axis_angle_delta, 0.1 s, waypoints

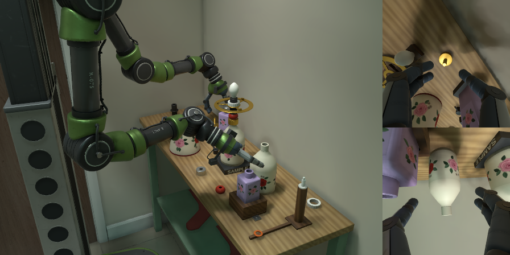R 522 -122 154, 75 19 -63, -25 97 0, 107, tips 0 -63 146, 12 61 147, -12 61 147. L 578 396 94, -6 4 -100, 81 -58 -7, 47, tips 0 32 145, 12 -31 147, -12 -31 147. Base. Camera 90 -1108 792, 21 87 -44, 97 -25 -3

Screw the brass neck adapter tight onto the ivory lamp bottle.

right position: 0.0 0.0 -0.8; rotation: 0.21 0.97 -0.08 0.2; gripper: 10.6; thumb: 0.0 0.0 0.0; index: 0.0 0.0 0.0; middle: 0.0 0.0 0.0
left position: 0.0 0.1 -0.8; gripper: 4.7; thumb: 0.0 -0.1 0.0; index: 0.0 -0.1 0.0; middle: 0.0 -0.1 0.0
base: 0.0 0.0 0.0
